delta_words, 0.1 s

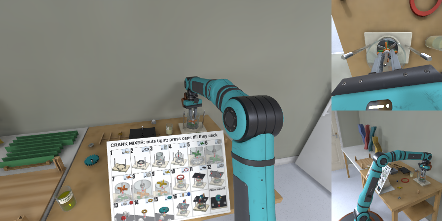R 177 503 849, 7 98 -20, -94 0 -34, 20. Base. Camera 1393, 0 47 88, 100 1 0

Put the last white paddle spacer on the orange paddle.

R down 1 tipaway 0 open 14 B500500500
